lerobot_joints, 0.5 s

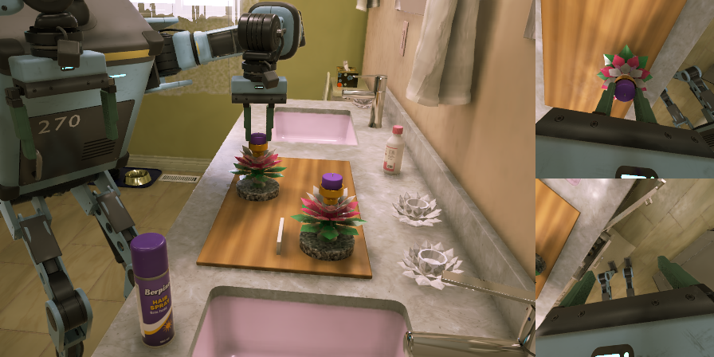R joints 148 39 -91 106 -68 98 -111, 470 -167 221, 0 0 -100, 0 -100 0, 110. L joints 140 48 -95 112 103 -93 20, 476 217 144, 1 0 -100, -70 -71 0, 32. Torso joints 309. Base. Camera 1077 -404 426, -62 67 -41, 73 68 2
{"right_j1.pos": 147.7, "right_j2.pos": 39.1, "right_j3.pos": -91.4, "right_j4.pos": 106.3, "right_j5.pos": -67.9, "right_j6.pos": 97.9, "right_j7.pos": -111.5, "right_grip.pos": 100, "left_j1.pos": 140.1, "left_j2.pos": 48.2, "left_j3.pos": -94.8, "left_j4.pos": 112.4, "left_j5.pos": 103.0, "left_j6.pos": -92.7, "left_j7.pos": 19.6, "left_grip.pos": 29, "t1.pos": 309.1, "forward.pos": 0.0, "left.pos": 0.0, "turn_left.pos": 0.0}

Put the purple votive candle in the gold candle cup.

{"right_j1.pos": 147.7, "right_j2.pos": 39.1, "right_j3.pos": -91.4, "right_j4.pos": 106.3, "right_j5.pos": -67.9, "right_j6.pos": 97.9, "right_j7.pos": -111.5, "right_grip.pos": 100, "left_j1.pos": 140.1, "left_j2.pos": 48.2, "left_j3.pos": -94.8, "left_j4.pos": 112.4, "left_j5.pos": 102.9, "left_j6.pos": -92.7, "left_j7.pos": 19.6, "left_grip.pos": 39, "t1.pos": 309.1, "forward.pos": 0.0, "left.pos": -0.1, "turn_left.pos": 0.0}
